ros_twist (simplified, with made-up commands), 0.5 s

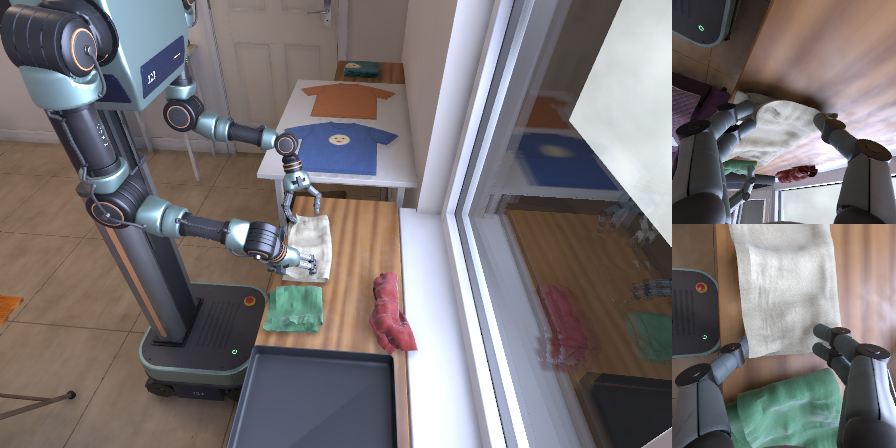R 414 -132 32, 24 42 -88, 96 0 26, 68, tips 0 -45 145, 12 40 147, -12 40 147. L 404 109 37, 25 -35 -90, 86 51 4, 65, tips 0 42 145, 12 -40 146, -12 -40 146. Base. Camera 568 -850 846, -5 75 -66, 100 7 1

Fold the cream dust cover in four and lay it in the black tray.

right_twist: {linear: {x: -0.001, y: 0.000, z: 0.010}, angular: {x: 0.00, y: 0.08, z: 0.01}}
right_gripper: {position: 0.064}
right_thumb: {thumb_x: 0.000, thumb_y: 0.003, thumb_z: -0.002}
right_index: {index_x: 0.000, index_y: 0.000, index_z: 0.000}
right_middle: {middle_x: 0.000, middle_y: 0.000, middle_z: 0.000}
left_twist: {linear: {x: -0.002, y: 0.001, z: 0.010}, angular: {x: 0.00, y: 0.08, z: -0.01}}
left_gripper: {position: 0.065}
left_thumb: {thumb_x: 0.000, thumb_y: 0.000, thumb_z: 0.000}
left_index: {index_x: 0.000, index_y: 0.000, index_z: 0.000}
left_middle: {middle_x: 0.000, middle_y: 0.000, middle_z: 0.000}
cmd_vel: {linear: {x: 0.000, y: 0.000}, angular: {z: 0.000}}
